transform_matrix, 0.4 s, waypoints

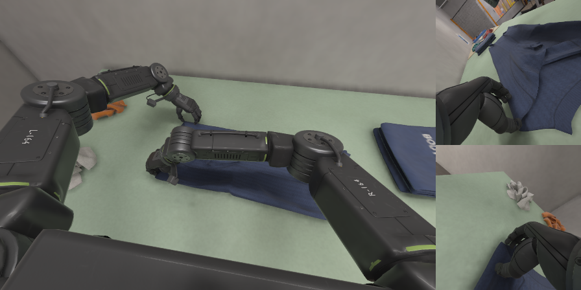R 347 228 831, 0 0 -100, 7 100 0, 40, tips 13 13 104, 18 65 105, 3 66 105, -10 66 102, -23 68 92. L 587 199 833, 0 -1 -100, 7 100 -1, 40, tips 13 -13 104, 18 -65 105, 4 -66 105, -11 -66 102, -23 -68 92. Base. Head 9 54. Camera 126 13 1344, 57 9 -81, 15 -99 0
right matrix: -0.998 0.070 -0.002 0.347 0.070 0.998 -0.002 0.228 0.002 -0.002 -1.000 0.831; gripper: 0.040; thumb: 0.013 0.013 0.104; index: 0.018 0.065 0.105; middle: 0.003 0.066 0.105; ring: -0.010 0.066 0.102; little: -0.023 0.068 0.092
left matrix: -0.998 0.069 -0.003 0.587 0.069 0.998 -0.009 0.199 0.003 -0.009 -1.000 0.833; gripper: 0.040; thumb: 0.013 -0.013 0.104; index: 0.018 -0.065 0.105; middle: 0.004 -0.066 0.105; ring: -0.011 -0.066 0.102; little: -0.023 -0.068 0.092
base: 0.000 0.000 0.000
head: 0.150 0.948

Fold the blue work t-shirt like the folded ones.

right matrix: -0.998 0.070 -0.001 0.348 0.070 0.998 -0.001 0.227 0.001 -0.001 -1.000 0.816; index: 0.017 0.066 0.105
left matrix: -0.998 0.068 -0.002 0.588 0.068 0.998 -0.008 0.200 0.001 -0.008 -1.000 0.817; thumb: 0.013 -0.012 0.104
